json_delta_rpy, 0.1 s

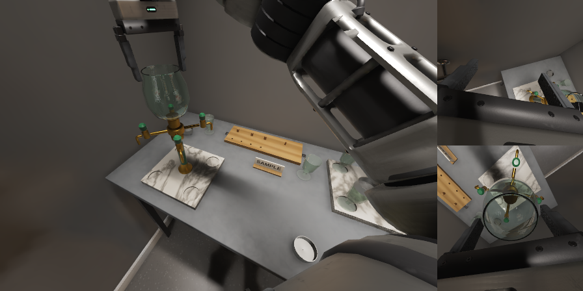R 524 -31 403, 0 0 -100, -36 93 0, 104. L 472 234 546, 67 21 -71, 29 -96 0, 110. Base. Head -20 43. Camera 118 -29 509, 69 -25 -68, -35 -94 0

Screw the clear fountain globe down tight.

{"right": {"rotation": {"roll": 0.0, "pitch": 0.0, "yaw": 0.2}, "grip": 0.80}}
